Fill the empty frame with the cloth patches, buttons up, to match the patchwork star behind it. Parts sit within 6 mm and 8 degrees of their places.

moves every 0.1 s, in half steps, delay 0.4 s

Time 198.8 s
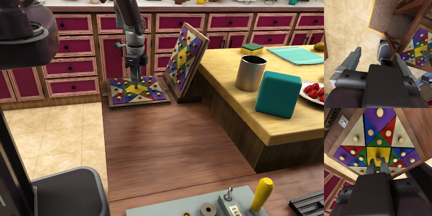C534 R479615466500600500471500404018e456501435 L456584534501600500543500410094e425468508

R450420506499492502540e459448475
R464442505499494502535
R480466501
R492486500
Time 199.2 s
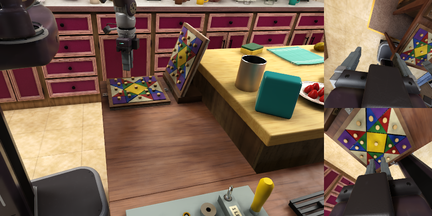C534 R469599468501600500477500403032e447487432 L456584534500600500543500410094e425468508

hold
R500500498500498500500
hold
hold
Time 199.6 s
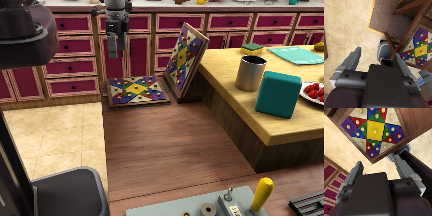C534 R461586469501600499482500402093e440478428 L456584533501600500543500410094e425468508

hold
hold
hold
hold
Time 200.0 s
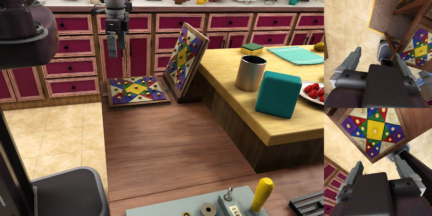C534 R461586469501600499483499401093e440478428 L456584534501600500543500410094e425468508

hold
hold
hold
hold
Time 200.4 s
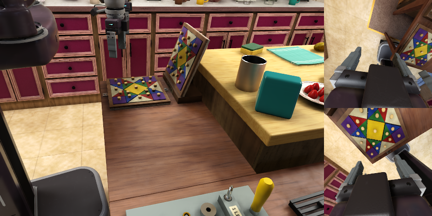C534 R461586469501600499483499401093e440478428 L456584534501600500543500410094e425468508

hold
hold
hold
hold
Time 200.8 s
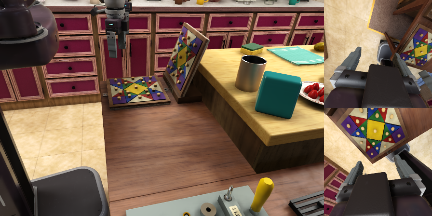C534 R461586469501600499483499401093e440478428 L456584534501600500543500410094e425468508

done
